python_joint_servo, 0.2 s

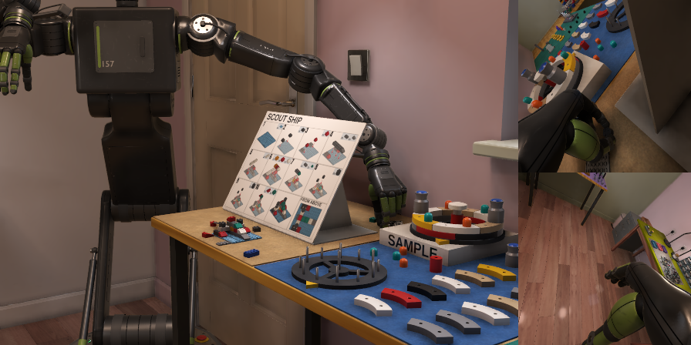R joints 75 43 -57 117 -125 98 -120, 493 -164 353, 0 0 -100, 100 0 0, 96, tips 15 -12 123, 21 106 124, 4 106 125, -13 107 122, -28 104 102. L joints 32 68 -63 44 125 -23 -44, 424 667 14, -1 5 -100, -98 -19 0, 4, tips 15 -33 123, 16 -60 124, 7 -43 69, -9 -40 61, -21 -40 55. Torso joints 474. Base. Camera 1983 328 416, -98 2 -17, 3 100 -1
right.servo_j([1.307, 0.757, -0.997, 2.036, -2.182, 1.719, -2.098])
right.gripper.move(0.096)
right.move_thumb(0.015, -0.012, 0.123)
right.move_index(0.021, 0.106, 0.124)
right.move_middle(0.004, 0.106, 0.125)
right.move_ring(-0.013, 0.107, 0.122)
right.move_little(-0.028, 0.104, 0.102)
left.servo_j([0.552, 1.192, -1.096, 0.774, 2.181, -0.401, -0.760])
left.gripper.move(0.004)
left.move_thumb(0.015, -0.033, 0.123)
left.move_index(0.016, -0.060, 0.124)
left.move_middle(0.007, -0.043, 0.069)
left.move_ring(-0.009, -0.040, 0.061)
left.move_little(-0.021, -0.040, 0.055)
torso.move(0.474)
base.move(0.000, 0.000, 0.000)

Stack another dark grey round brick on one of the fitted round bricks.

left.servo_j([0.553, 1.192, -1.096, 0.772, 2.181, -0.402, -0.761])
left.gripper.move(0.001)
left.move_thumb(0.015, -0.035, 0.123)
left.move_index(0.016, -0.059, 0.124)
left.move_middle(0.007, -0.043, 0.066)
left.move_ring(-0.009, -0.040, 0.059)
left.move_little(-0.021, -0.040, 0.053)
